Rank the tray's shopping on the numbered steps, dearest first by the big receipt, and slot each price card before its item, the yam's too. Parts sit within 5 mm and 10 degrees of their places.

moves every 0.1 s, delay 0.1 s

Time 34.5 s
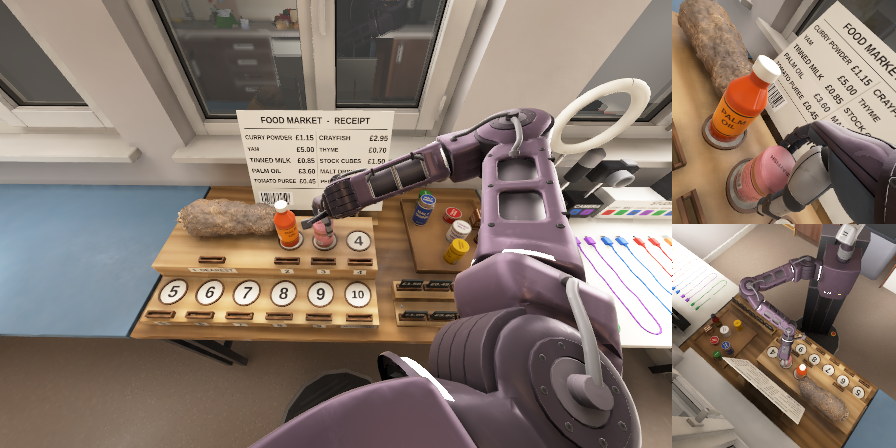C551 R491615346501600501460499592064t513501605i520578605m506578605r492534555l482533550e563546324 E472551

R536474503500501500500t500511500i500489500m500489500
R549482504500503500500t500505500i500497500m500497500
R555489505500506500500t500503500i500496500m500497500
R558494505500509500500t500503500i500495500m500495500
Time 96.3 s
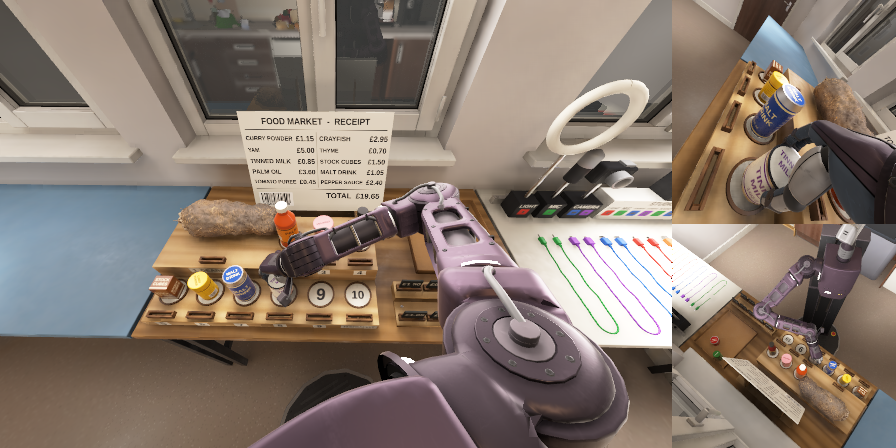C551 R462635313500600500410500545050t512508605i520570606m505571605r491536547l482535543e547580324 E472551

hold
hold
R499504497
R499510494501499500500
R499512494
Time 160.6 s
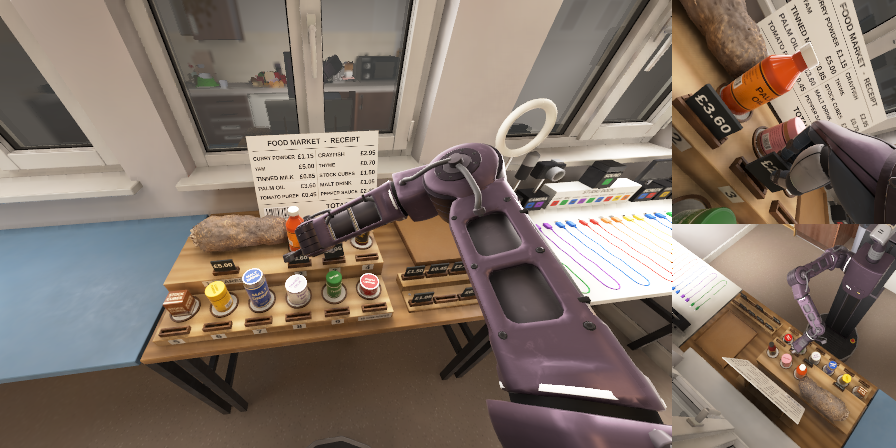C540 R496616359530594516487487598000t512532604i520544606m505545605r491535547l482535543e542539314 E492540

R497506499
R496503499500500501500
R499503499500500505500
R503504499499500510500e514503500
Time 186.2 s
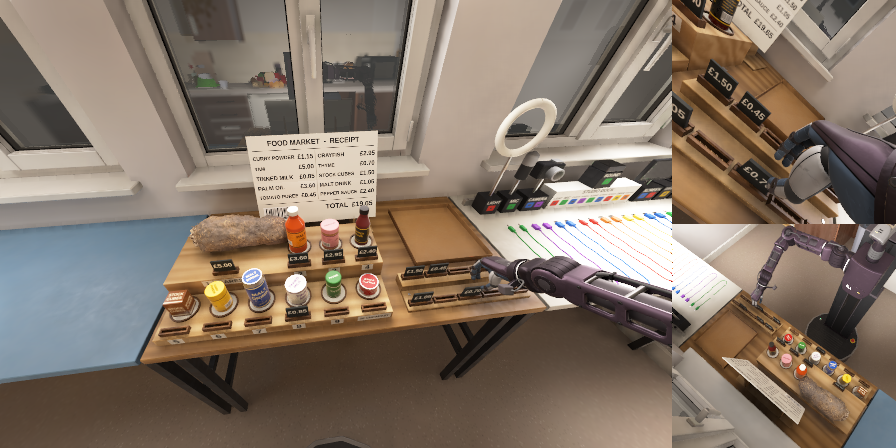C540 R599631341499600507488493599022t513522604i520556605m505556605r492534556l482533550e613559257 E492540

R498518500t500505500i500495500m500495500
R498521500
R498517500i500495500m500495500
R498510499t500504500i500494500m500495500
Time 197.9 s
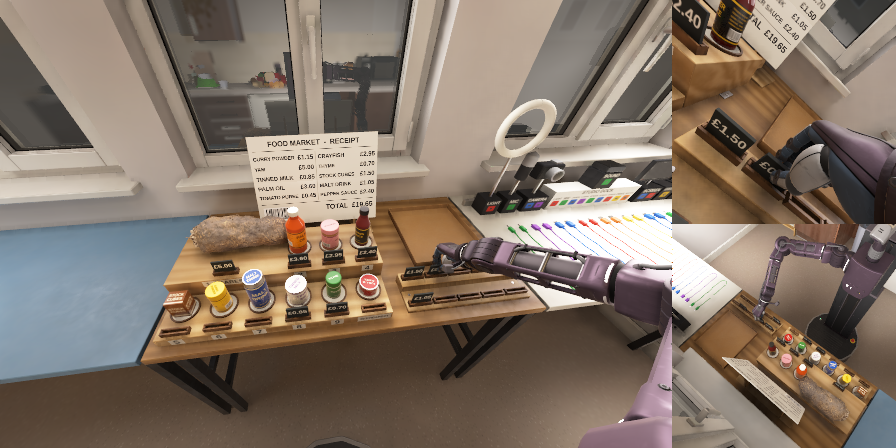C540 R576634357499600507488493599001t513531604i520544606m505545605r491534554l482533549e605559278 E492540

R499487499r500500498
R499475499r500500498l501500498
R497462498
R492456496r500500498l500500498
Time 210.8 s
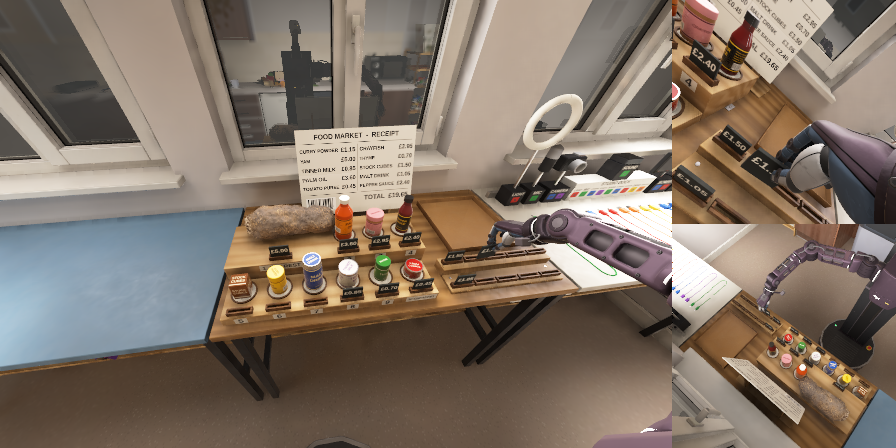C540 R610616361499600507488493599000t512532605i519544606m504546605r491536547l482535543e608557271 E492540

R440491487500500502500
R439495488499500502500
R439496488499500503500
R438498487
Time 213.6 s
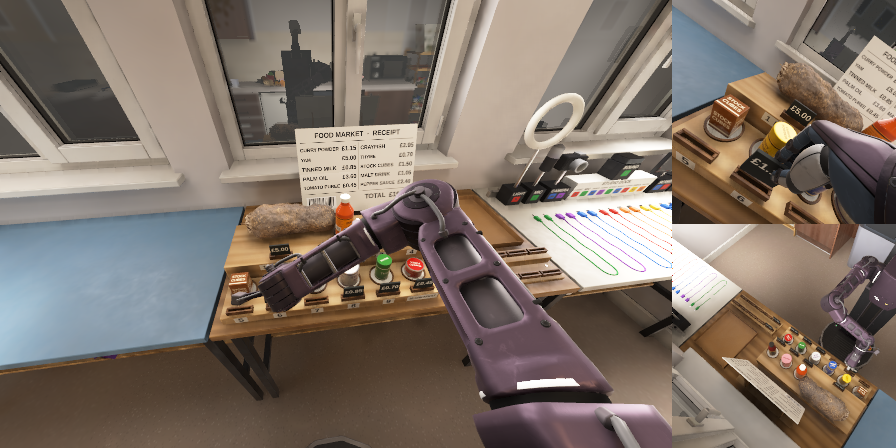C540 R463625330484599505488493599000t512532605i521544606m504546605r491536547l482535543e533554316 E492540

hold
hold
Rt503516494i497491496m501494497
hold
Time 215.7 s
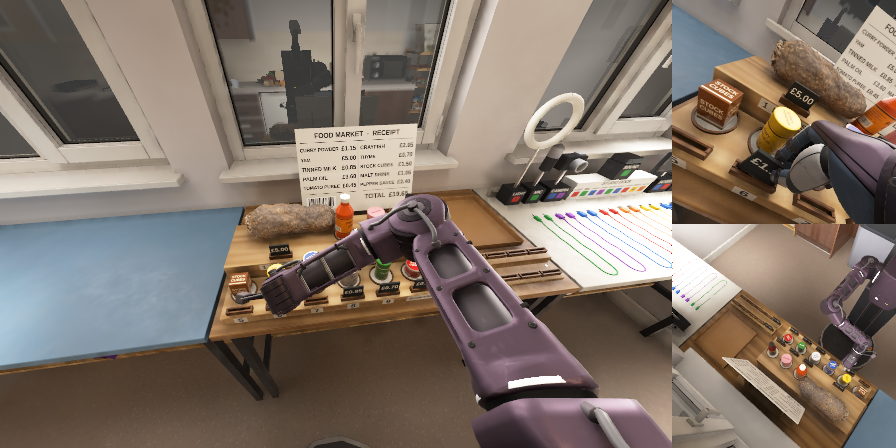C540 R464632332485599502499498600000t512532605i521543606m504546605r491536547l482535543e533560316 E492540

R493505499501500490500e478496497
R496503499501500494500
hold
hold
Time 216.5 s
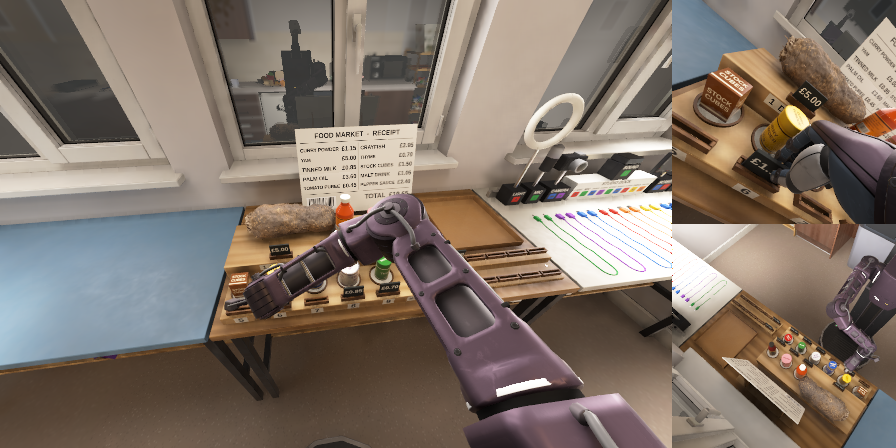C540 R463634332497600504499496600000t512532605i521543606m504546605r491536547l482535543e524559315 E492540

R500498499t500498500i500502500m500502500
Rt500496500i500504500m500505500
R499492499t500495499i501511500m500506499r500500501l500500501e499491501
R499483499i500508500m500505500r500499504l501498504
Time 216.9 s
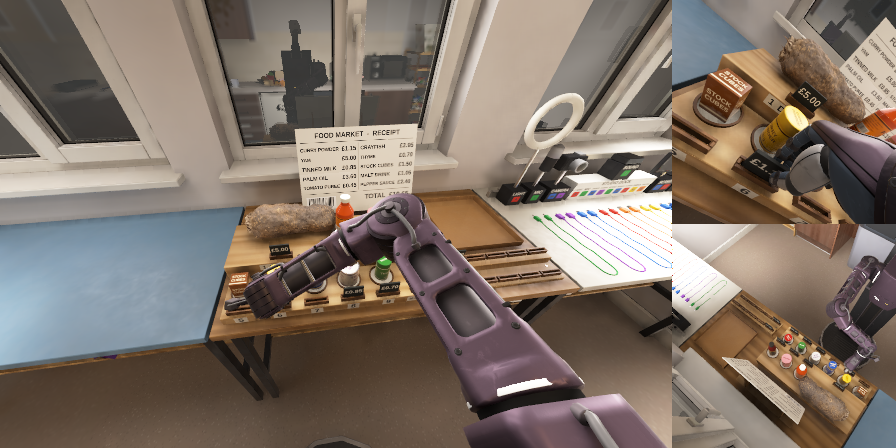C540 R463634332497600503499497600007t512529605i521546606m504549605r491536547l482535543e524559315 E492540

R503470500t500499500i499504500m501502500r500499503l500499503e501467499
R510457502r500499505l501498505e512457499
R521454506t501497500i499503499m501504500r500499504e523454498
R534459509r500499504e538463498
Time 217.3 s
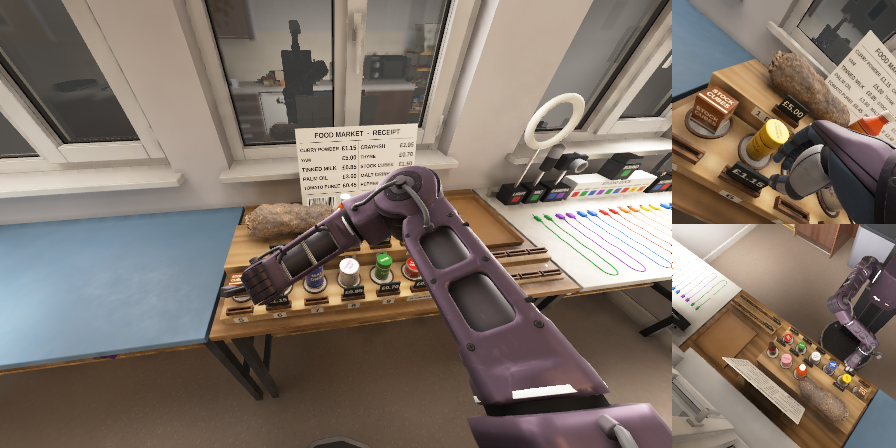C540 R466621332496600504499496600014t512526605i520552606m505552605r491534552l482533547e526548315 E492540

R545471512r500500502e548472497
R552480515500499499500t500498500i500502500l500500501e554481495
R554488515500498499500r500500501e556488492
R555492515e557493489
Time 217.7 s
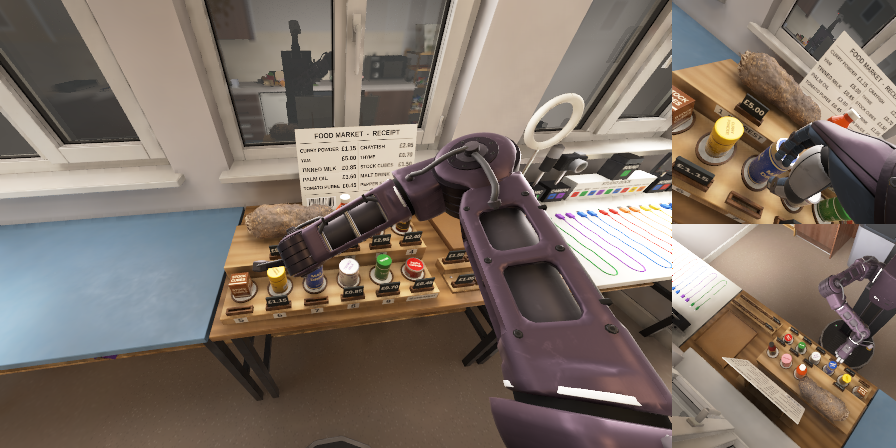C540 R483610338497600504498496600021t513523604i520556605m505556605r491534555l482533549e543536313 E492540

R555496515501498499500e556496486
R556500515
R555502515501498499500e556512481
R555504516e557522478
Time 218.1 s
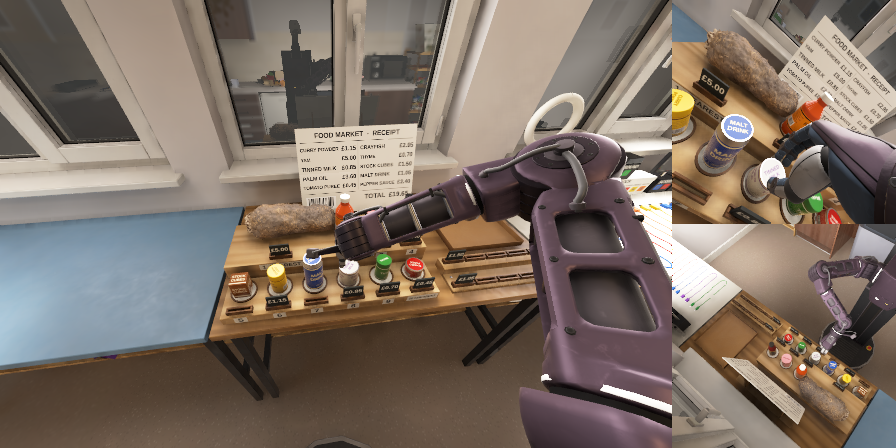C540 R506609344497600505496495600021t513522604i520556605m505556605r491534555l482533550e565534308 E492540

R556505516500498499500e554522474
R555504516e547521472
R555504515501498499500e542518470
R554504515
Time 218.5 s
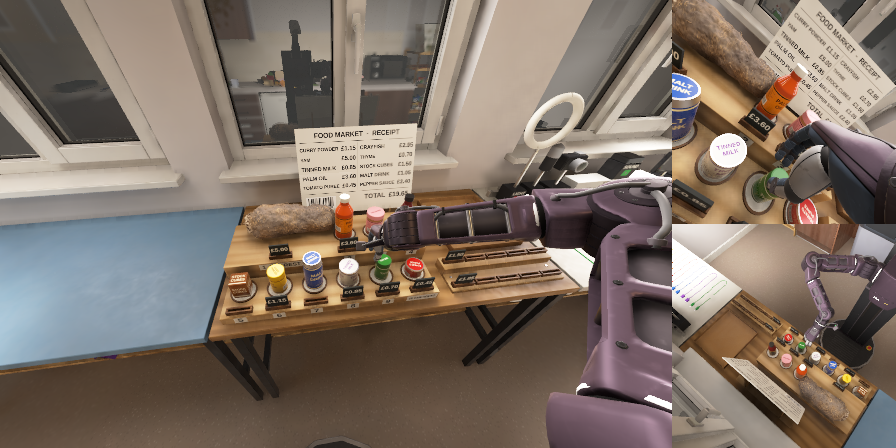C540 R528611350498600504493496600021t513522604i520556605m505556605r491534555l482533550e585542298 E492540

R555504515501498499500e531514471
R555504515501498499500e527515472
R556505516501498499500e521512476
R556506516501498499500e517507478
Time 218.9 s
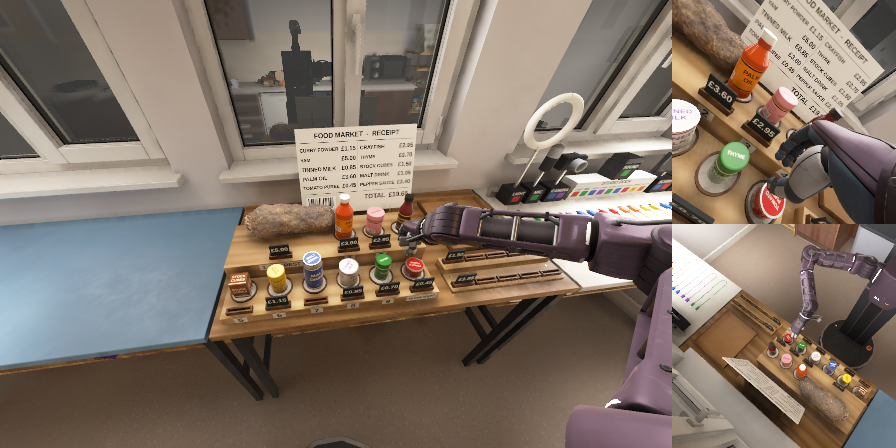C540 R550613357498600505490494599021t513522604i520556605m505556605r491534555l482533550e598548287 E492540

R555505516e513507482
R555506515501498499500e510509486
R554507515
R554509515
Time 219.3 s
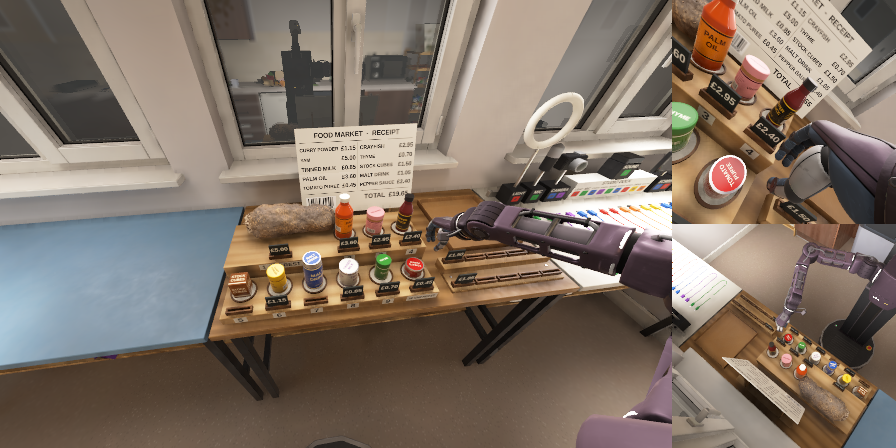C540 R572615363499600506488494599021t513522604i520556605m505556605r491534555l482533550e603551280 E492540

R550511515501499499500
R544513513
R532514509
R518515505
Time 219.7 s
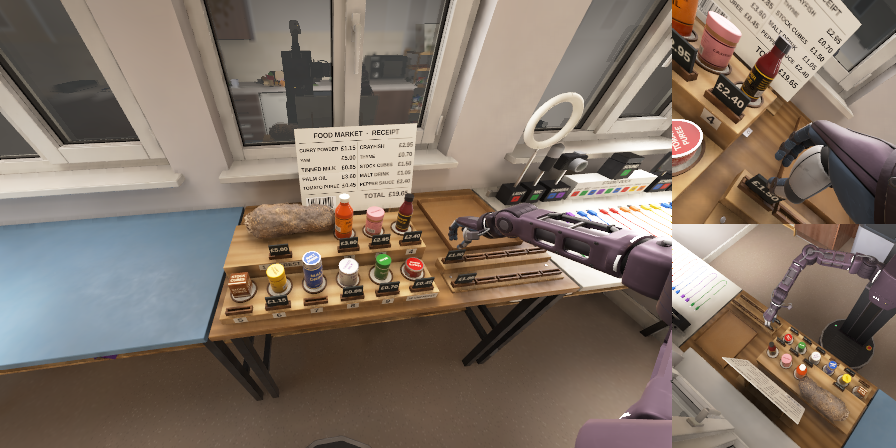C540 R591620369499600507487493599021t513522604i520556605m505556605r491534556l482533550e603554280 E492540

R507512502
R501506500
R499501499
hold
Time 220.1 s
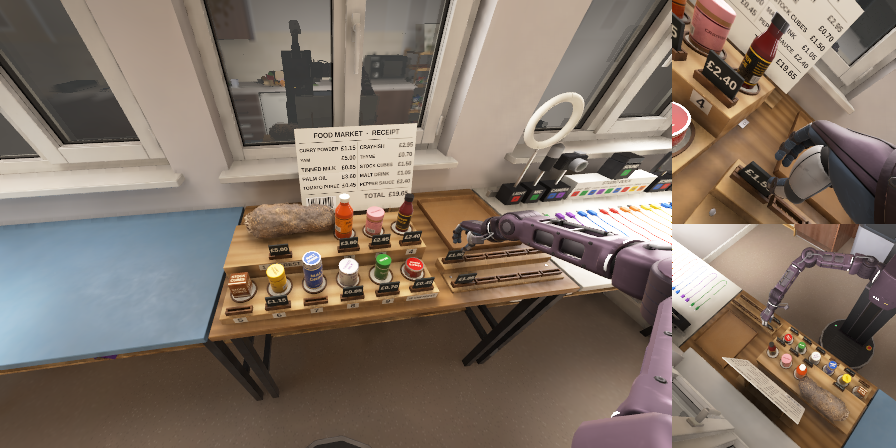C540 R595624370499600507487493599021t513522604i520556605m505556605r491534556l482533550e602557282 E492540

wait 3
R498499499
hold
R498499499
hold
hold
R498509498
R498518498t500505500i500496500m500495500
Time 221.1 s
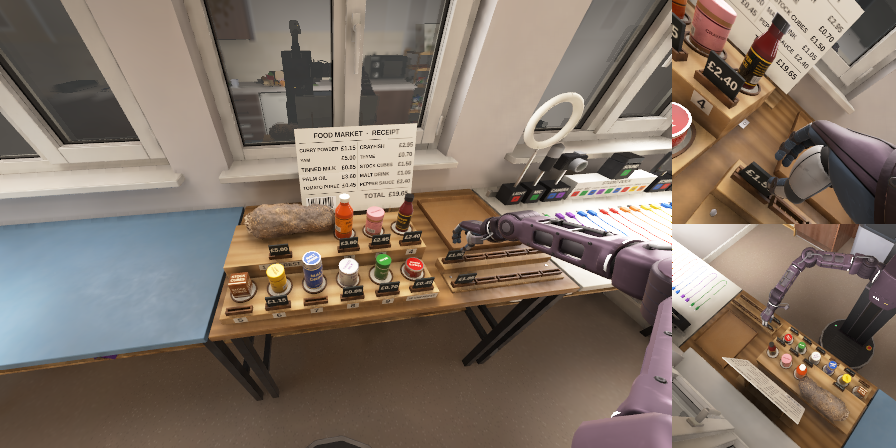C540 R594624370499600507487493599021t513522604i520556605m505556605r491534556l482533550e602557282 E492540

R498522499
R499518499m500495500
R499510499t500504500i500496500m500495500
Rt500504500i500496500m500495500
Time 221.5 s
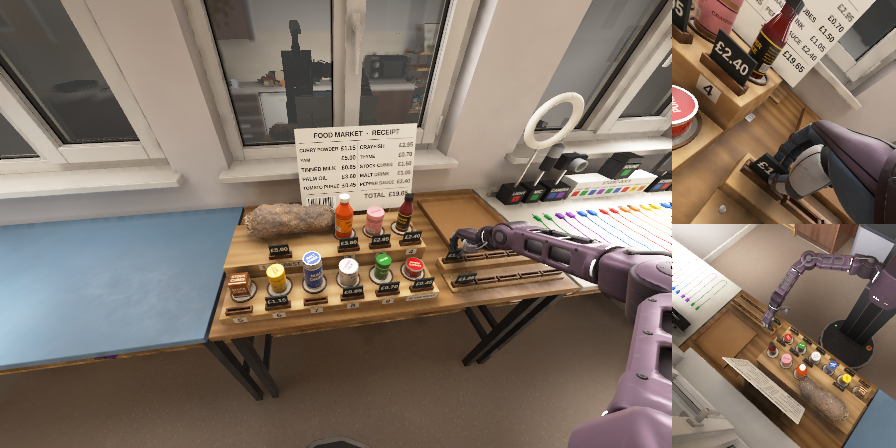C540 R594632369499600507487493599012t513527604i520552605m505551605r491534556l482533550e601560283 E492540

R498499499t500504500i500496500m500495500
Rt500504500i500496500m500495500
Rt500504500i500496500m500495500
Rt500499500i500496500m500499500
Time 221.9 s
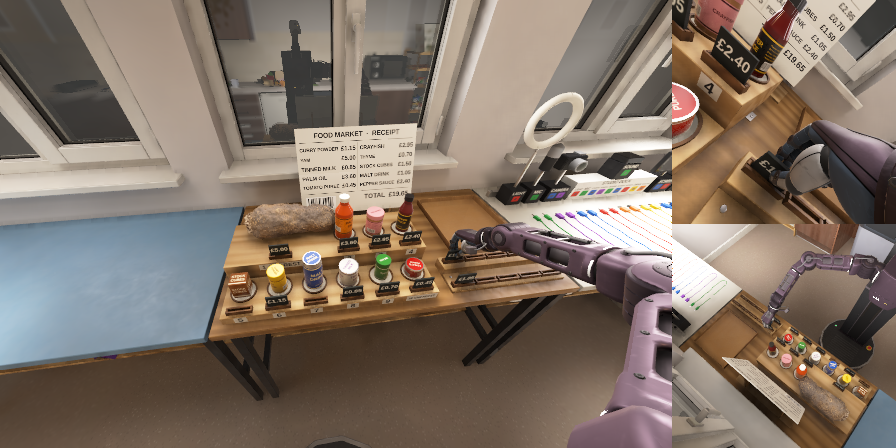C540 R594632369499600507487493599004t513531605i520548605m506546606r491534556l482533550e601561284 E492540

Ri500495500m500500499
R498493498t500503499i500498500m500497499
R496482498t501511497i499499499m499495498r500500499e504489495
R488469496t501516495i499497498m499493497r500500497l501500498e507482493
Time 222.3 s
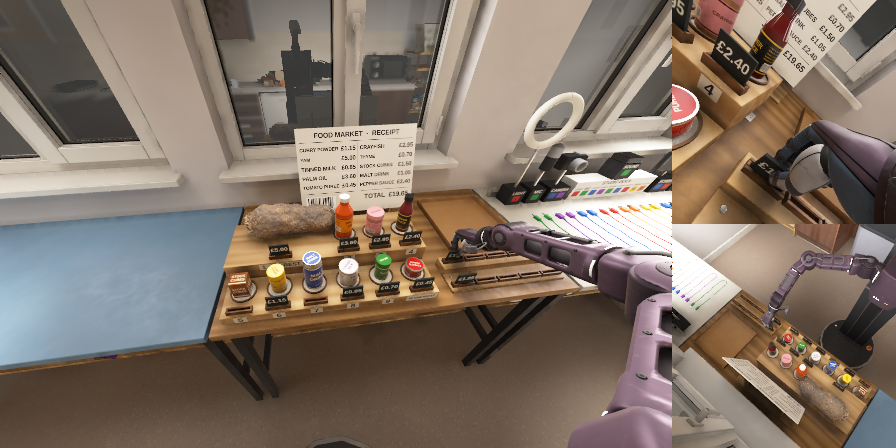C540 R594631369499600507487493599003t513529605i520545606m506545606r491534555l482533550e601561283 E492540

R475460493t502518494i498495497m499492496e507479489
R462459489500500501500t501516494i498493497e508483487
R452464486m499491496r500500498l501500498e506489490
R447472485t501514495i499492497r500500498e503495495
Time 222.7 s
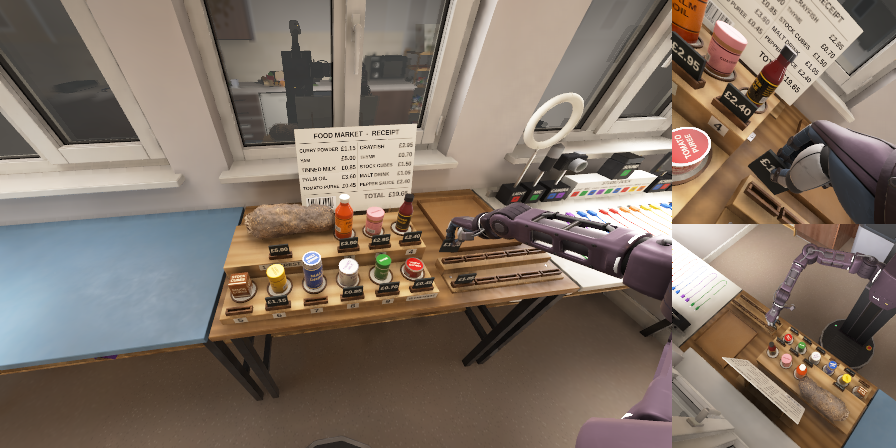C540 R583617367499600507487493599000t513533604i519546605m505545606r491534553l482533548e604553280 E492540

R443478485499500501500r500500498l500500498e499495501
R442484485499500502500e494494509
R441487484i499493497r500500498l500500498e491493513
R440490483500500503500e489493515
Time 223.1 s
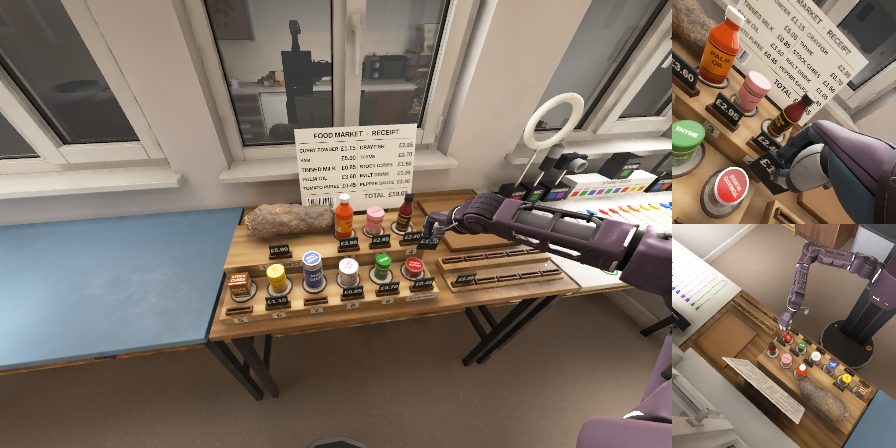C540 R562609361497600507487493599000t513532605i520546605m505544606r492534551l482533546e603551280 E492540

R440493483500500503500
R440494484499500503500t500515494r500501498l500501499
R440494484
R440495484499500502500
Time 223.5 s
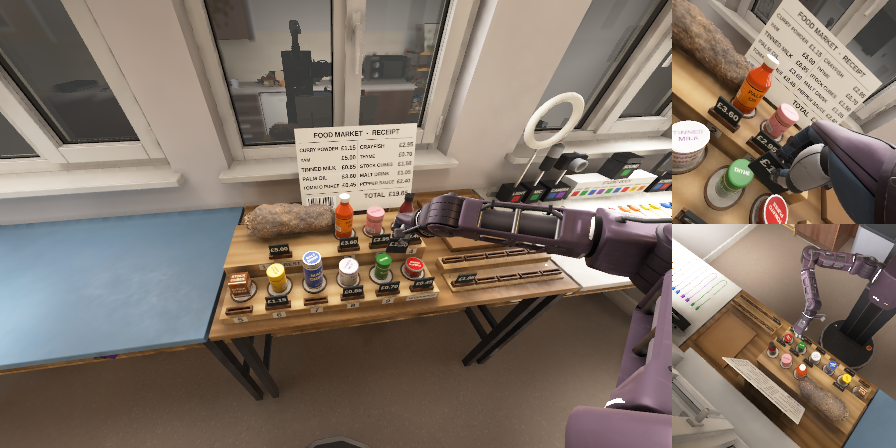C540 R538605355494600506487493599000t513532605i520546605m505544606r492534549l482534544e598548287 E492540

R439495483500500503500e469495529
R439495483m500492495r500501499l500501499e466493529
R440495483500499502500e462491528
R440495483499499502500e457490527
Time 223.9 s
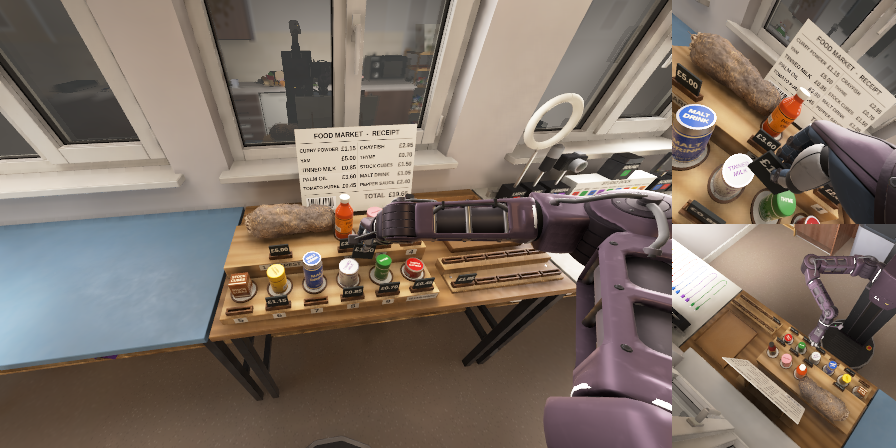C540 R515604348491599506488493599000t513532605i520546605m505544606r492535548l482534543e586547299 E492540

R440494484499500503500e453493525
R440494484e449494523
R440495483500500502500e446489519
R440495483500500502500e443482514
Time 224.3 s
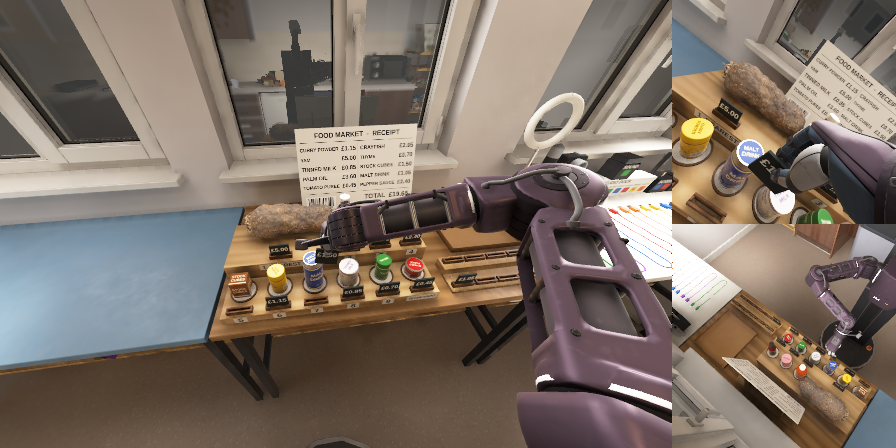C540 R491602342489599505488494599000t513532604i520546605m505544605r492535547l482535543e568544309 E492540

R441496483500500503500e439478508
R441498483e440482504
R440500483500499502500e440492501
R440505483500500502500e443505500
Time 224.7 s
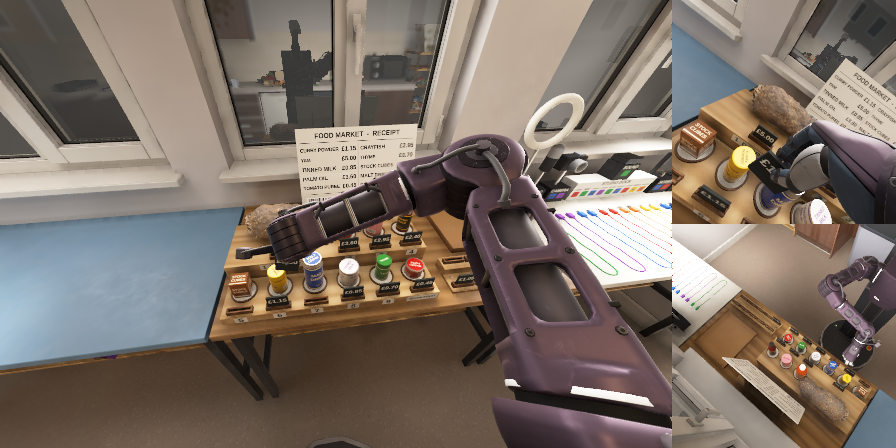C540 R468601336486599505488493599000t513532604i520546605m505544605r492535547l482535543e544536313 E492540

R441509484500500502500
R444518484e449531498
R449527486e458549498
R461536488e467559497
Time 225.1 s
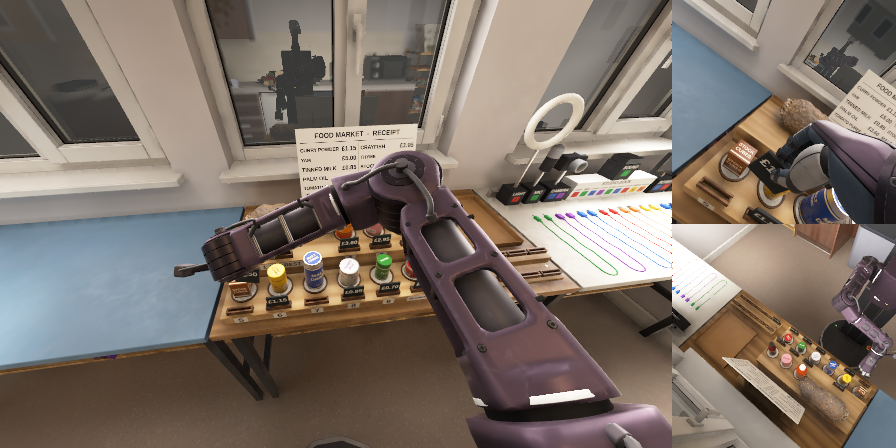C540 R445606330484599504488494599000t513532604i520546605m505544605r492535547l482535543e522541313 E492540

R475542493e480559495
R489540496e491550495
R497532498e500540496
R500520499e502527497
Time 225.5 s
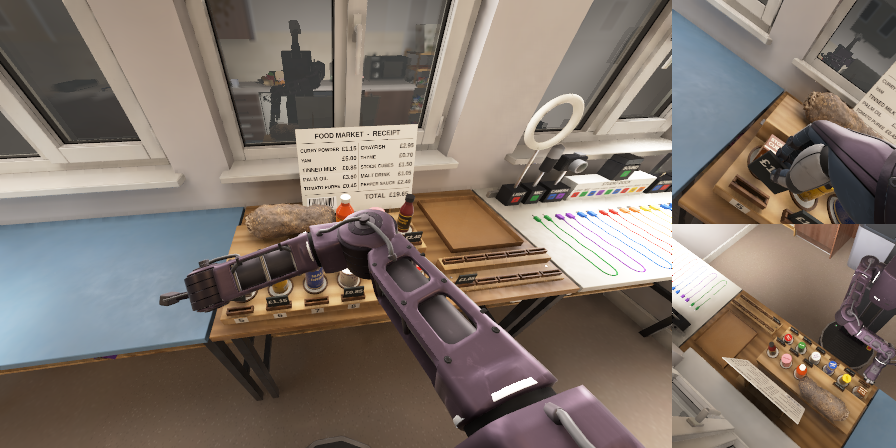C540 R436621328484599504488494599000t513532604i520546605m505544605r492535547l482535543e513563311 E492540

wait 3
R500500499
hold
R501500499
R501500499
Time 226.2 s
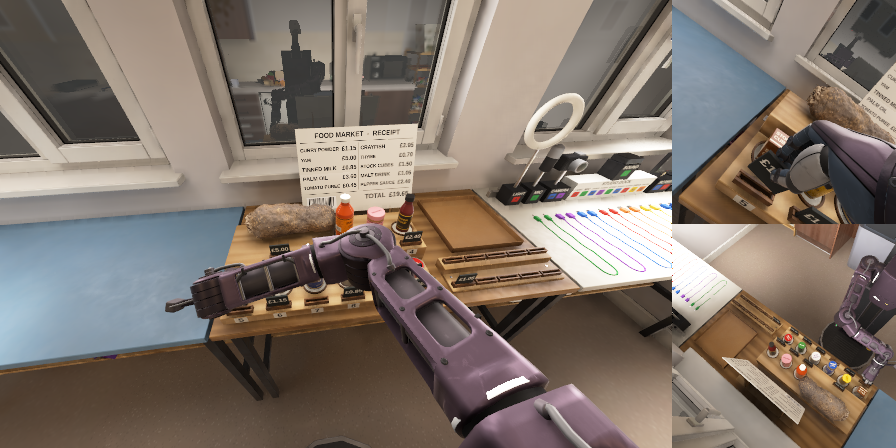C540 R436625328484599505488493599000t513532604i520546605m505544605r492535547l482535543e513570310 E492540

hold
hold
hold
R499503499500497499500
R499507500501494499500e502509499
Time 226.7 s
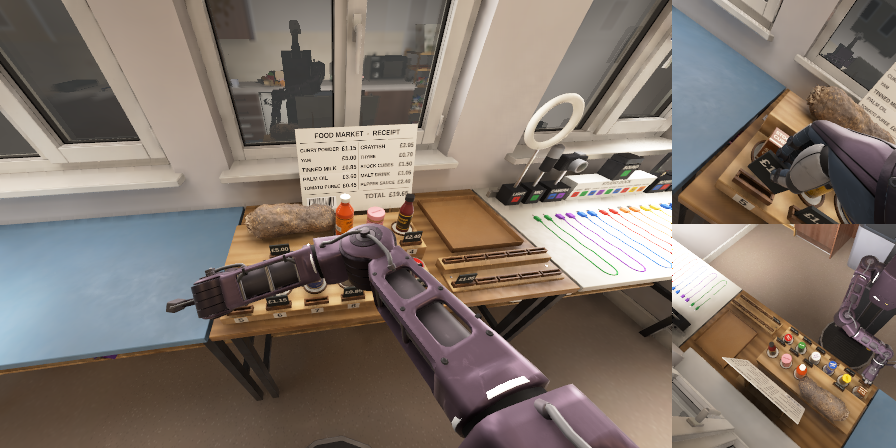C540 R436625328484599505487493599000t513532604i520546605m505544605r492535547l482535543e513570311 E492540

R499510500501494498500e503514498
R499511499501495499500e503514498
R499511499t500514495m499491495r500501499e501514497
R500510499e502513497
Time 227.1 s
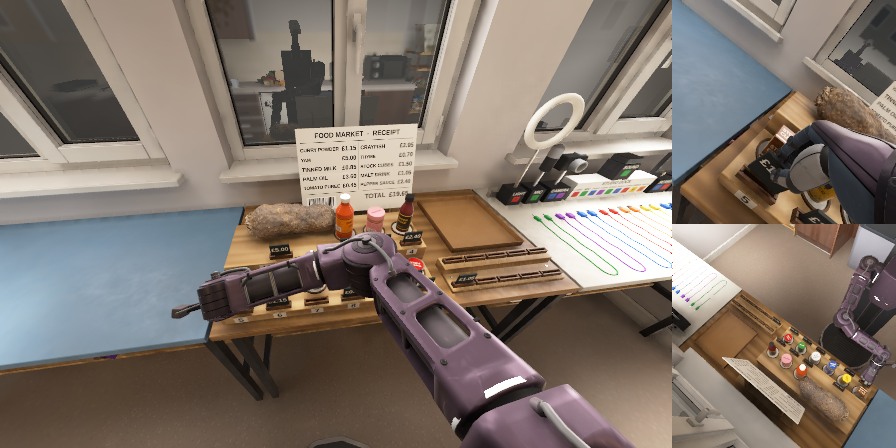C540 R436629328485599505480492598000t513532604i520546605m505544605r492535547l482535543e514574310 E492540

R502507500e503511498
R503504500500500499500e503510498
R500503499501500495500e494503497
R496505498502500490500
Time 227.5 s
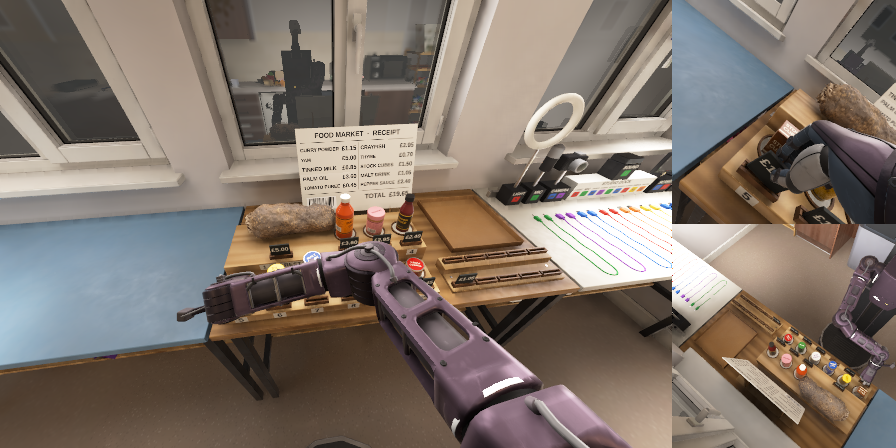C540 R437632328486599504479493598000t513532605i520545605m505544605r492536547l482535543e515579309 E492540

R494507498502500488500
R494507498501500490500
R497504499501500494500
hold
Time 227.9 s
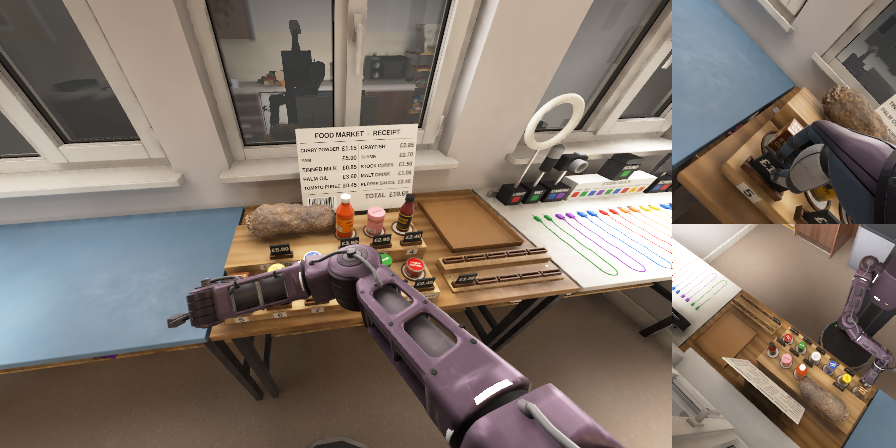C540 R435634328500600506478494597000t513532605i520545605m505544605r492536547l482535543e508578307 E492540

hold
Rt500511496i499495498m499493496
R501499500t500504499i500498500m500498499e500496501
Rt500499500i500501500m500501500e499496501
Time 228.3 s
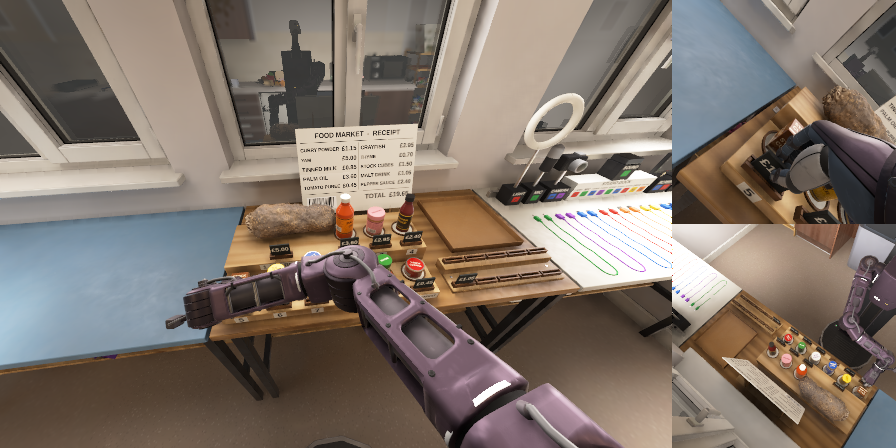C540 R435634328501600507478493597000t513532605i520545605m505544605r492536547l482535543e507578306 E492540

R500496499t500497500i500503500m500503500
R501487499t499495500i500505500m500505500e499486504
R504476500i500504500e501472508
R514465502t500498500i500502500m500505500r500499501l500500501e510458513
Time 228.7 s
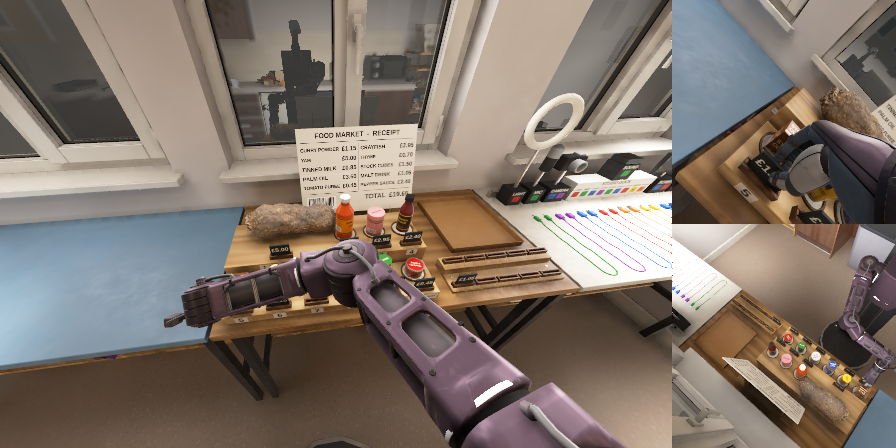C540 R435631328501600507478493597008t513528605i520549605m505548605r492536547l482535543e507575307 E492540

R526459503t500496500i500504500m500506500r500498505l500499503e523451516
R540461505t500496500i500505500m500506500r500499504e536454517
R549471506r500498504l501498505
R555480508r500499504l500500503e545456509
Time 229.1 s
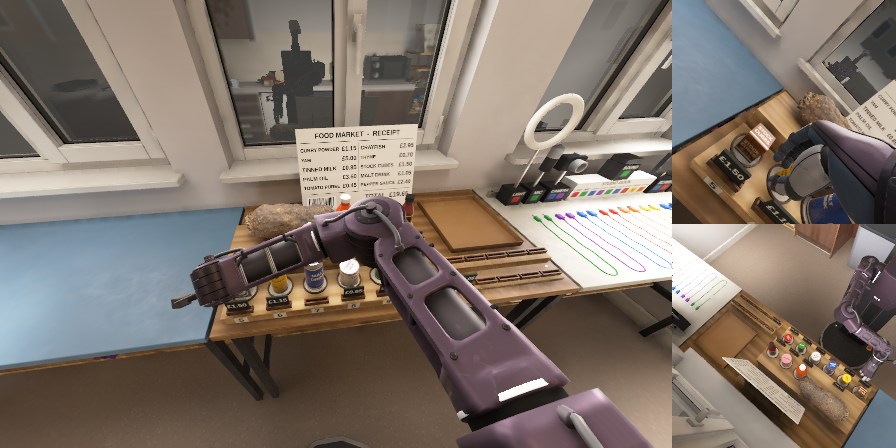C540 R447617329501600507478493597018t513524605i520554605m505555605r492534550l482534546e515558312 E492540

R558487508e543449503
R559492508500502500500r500501503l500500501e544455499
R560496507l501499502e553477499
R560499508r500500501e555489497
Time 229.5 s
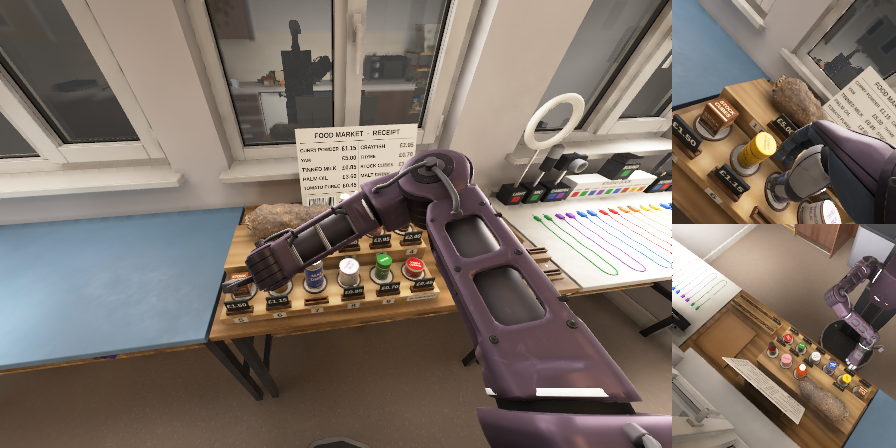C540 R469612333500600508479493598021t513523605i520555605m505556605r492534554l482534549e533541315 E492540

R559501509499501500500
R558502509i500501500
R558503508
R558503507500501499500
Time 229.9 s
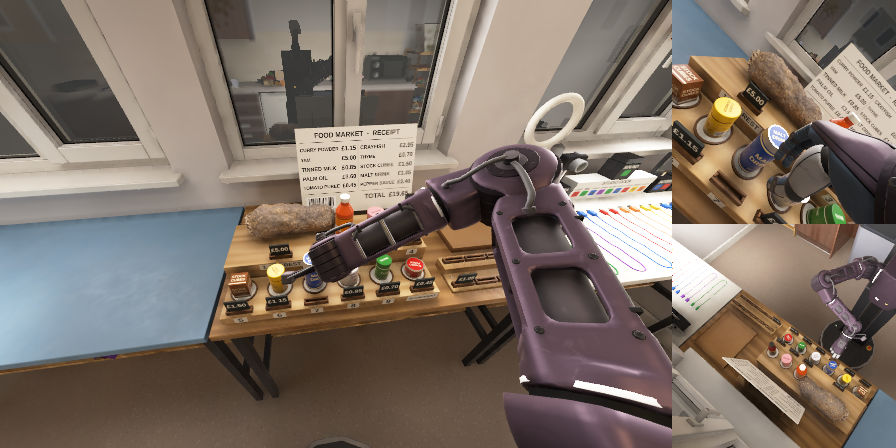C540 R493612336500600507480493598021t513523605i520556605m505556605r492534555l482533550e555539312 E492540

R559503507500502500500
R559503508e559514471
R558503508500501500500e558517466
R557503508500501500500e554518462
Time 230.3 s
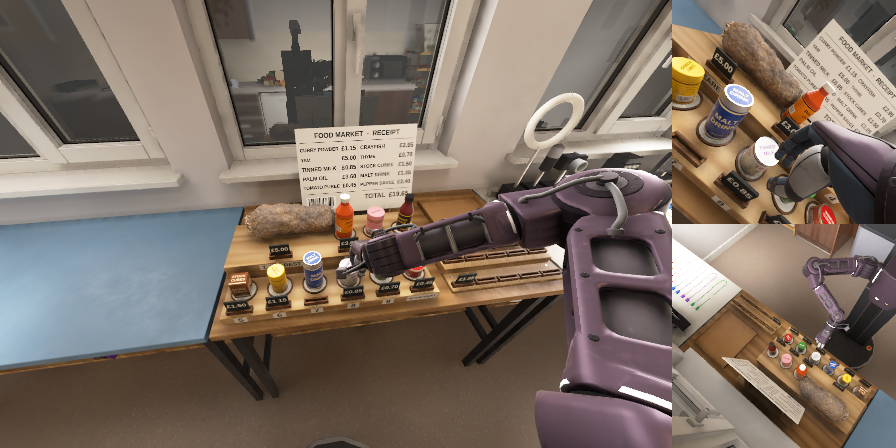C540 R516614340499600507482493598021t513523605i520556605m505556605r492534555l482533550e579542303 E492540

R558503508e546515460
R558503508e541515458
R558503508500502500500
R558503508
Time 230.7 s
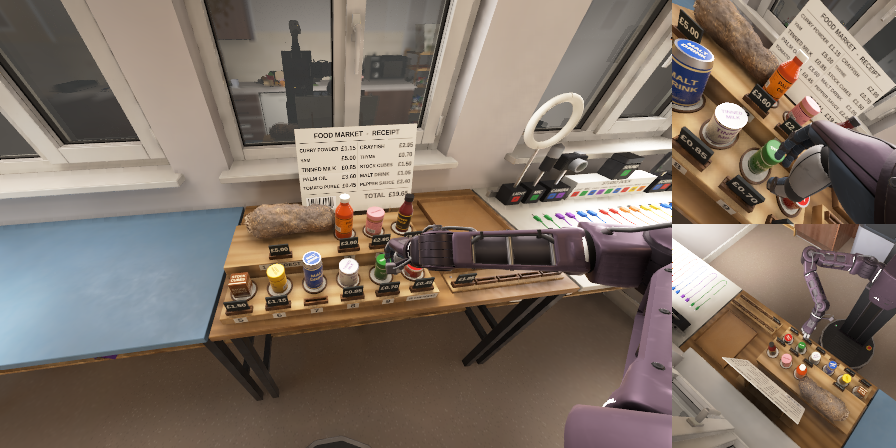C540 R539615343499600507483493598021t513523605i520556605m505556605r492534555l482533550e598549288 E492540

R559503509
R558503508501501500500
R559504509
R557506508500501500500
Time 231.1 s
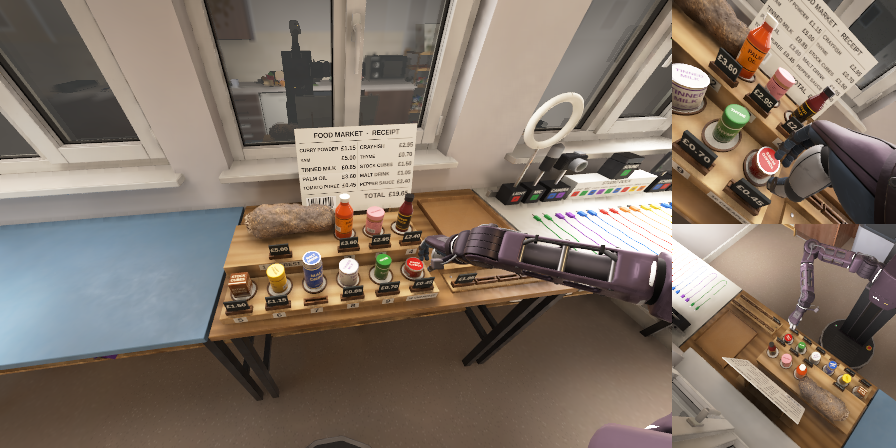C540 R563617346498600507485493599021t513523605i520556605m505556605r492534555l482533550e607553273 E492540

R558508509500501499500
R557510508500501499500
R555513508
R549517507
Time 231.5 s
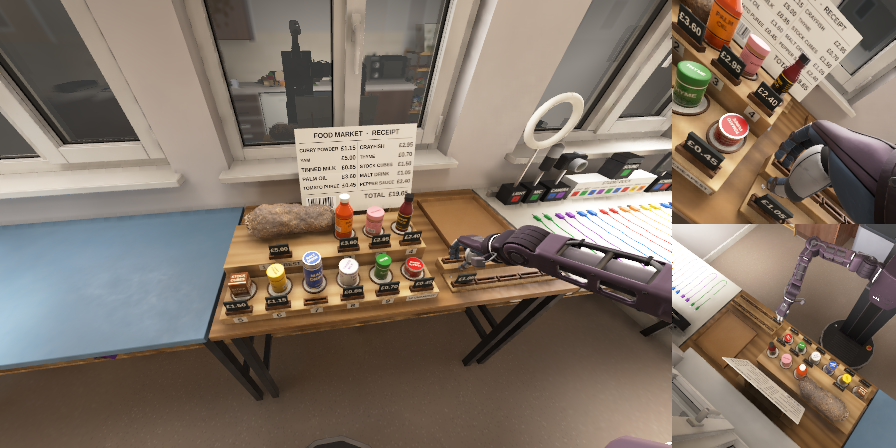C540 R586620350499600507486493599021t513523605i520556605m505556605r492534555l482533550e611555265 E492540

R538520506
R524521504
R510519501
R502511500
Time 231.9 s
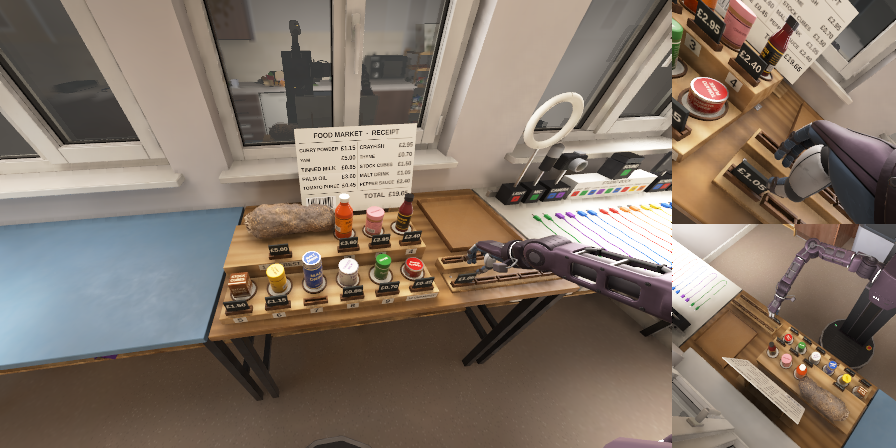C540 R600628352499600507486493599021t513523605i520556605m505556605r492534555l482533550e610557266 E492540

hold
hold
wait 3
R497499499
hold
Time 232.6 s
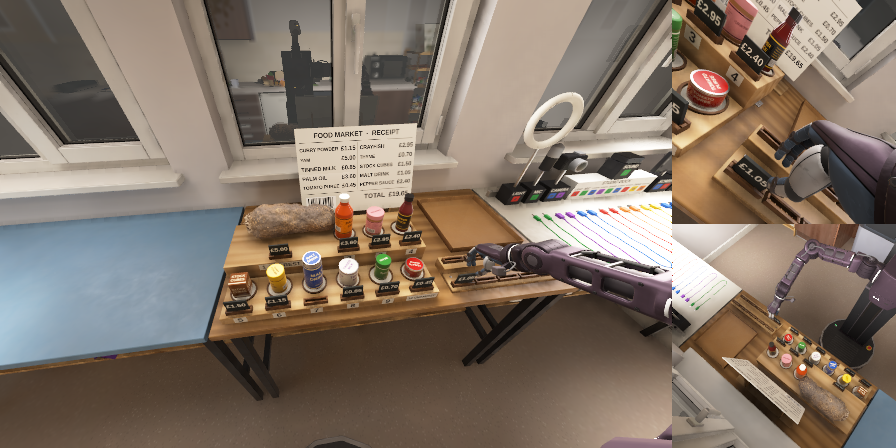C540 R600630352499600507486493599021t513523605i520556605m505556605r492534555l482533550e610557267 E492540

hold
hold
R497509499
R496518498t500506500i500495500m500495500e497508504
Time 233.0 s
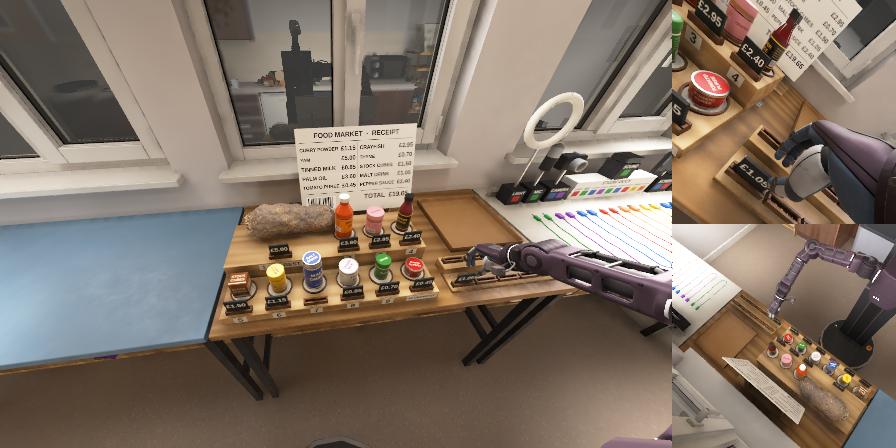C540 R600630352499600507486493599021t513523605i520556605m505556605r492534555l482533550e610557267 E492540

R497522498500501500500
R498518499t500506500m500494500
R498510500t500506500i499495500m500494500
Rt500506500i500495500m500494500
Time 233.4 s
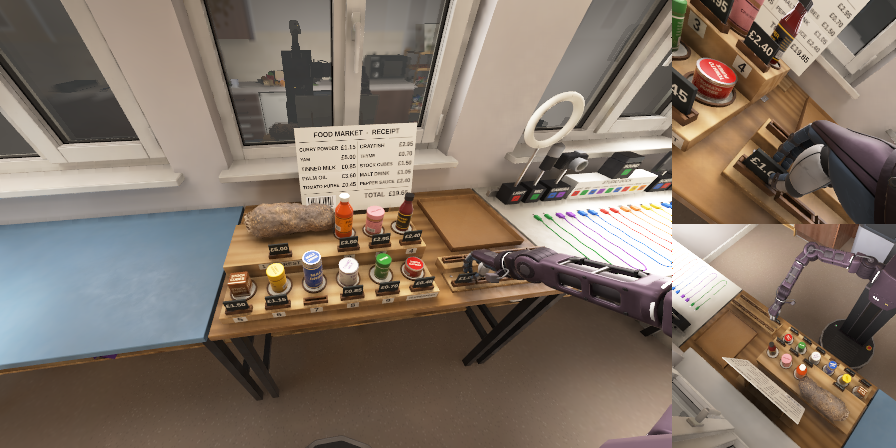C540 R599637352499600507487493599011t513528605i520552605m505551606r492534555l482533550e609559270 E492540

Rt500506500i500495500m500494500
Ri500495500m500494500
Rt500501499i500495500m500499499
Rt500506498i499497499m500497498
